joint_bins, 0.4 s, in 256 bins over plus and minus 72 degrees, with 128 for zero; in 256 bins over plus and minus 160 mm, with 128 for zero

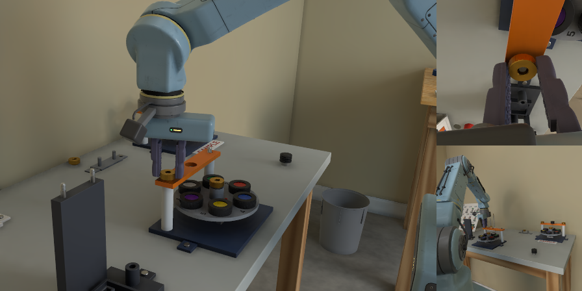R joints -41 43 -14 79 -8 69 75, 564 325 111, 1 -1 -100, -93 -37 -1, 23. Torso joints 506. Base. Camera 224 867 367, 39 -86 -32, -90 -43 5

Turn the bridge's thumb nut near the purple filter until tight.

130 128 132 128 125 128 117 46 128 128 128 128
